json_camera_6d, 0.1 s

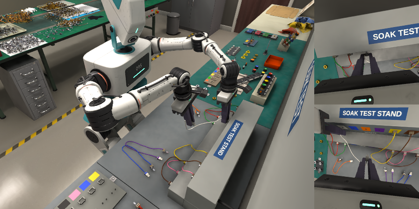R 148 76 921, 27 67 69, -56 69 -46, 11. L 328 69 999, 11 81 57, -59 52 -62, 20. Base. Camera 820, 2 -76 -65
{"right": {"position": [0.148, 0.076, 0.921], "rotation": [0.784, 0.268, -0.559, -0.561, 0.692, -0.455], "gripper": 0.011}, "left": {"position": [0.328, 0.069, 0.999], "rotation": [0.802, 0.264, -0.536, -0.587, 0.518, -0.622], "gripper": 0.020}, "base": [0.000, 0.000, 0.000]}

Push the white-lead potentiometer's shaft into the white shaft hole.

{"right": {"position": [0.148, 0.076, 0.921], "rotation": [0.785, 0.268, -0.559, -0.561, 0.692, -0.455], "gripper": 0.000}, "left": {"position": [0.337, 0.073, 0.996], "rotation": [0.803, 0.261, -0.536, -0.584, 0.520, -0.623], "gripper": 0.011}, "base": [0.000, 0.000, 0.000]}
